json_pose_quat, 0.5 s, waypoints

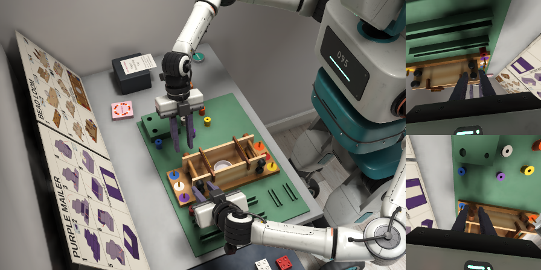R 557 -82 95, 5 32 -94, -100 -4 -7, 31. L 551 76 89, 5 -82 -57, 100 6 0, 33. Base. Camera 758 681 1114, -20 -60 -78, -95 32 0
{"right": {"position": [0.557, -0.082, 0.095], "rotation": [0.138, -0.716, 0.678, 0.093], "gripper": 0.031}, "left": {"position": [0.551, 0.076, 0.089], "rotation": [0.336, 0.608, 0.645, -0.317], "gripper": 0.033}, "base": [0.000, 0.000, 0.000]}

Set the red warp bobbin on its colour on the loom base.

{"right": {"position": [0.467, -0.220, 0.079], "rotation": [0.033, -0.578, 0.815, 0.023]}, "left": {"position": [0.573, 0.091, 0.081], "rotation": [0.136, 0.674, 0.713, -0.134]}}
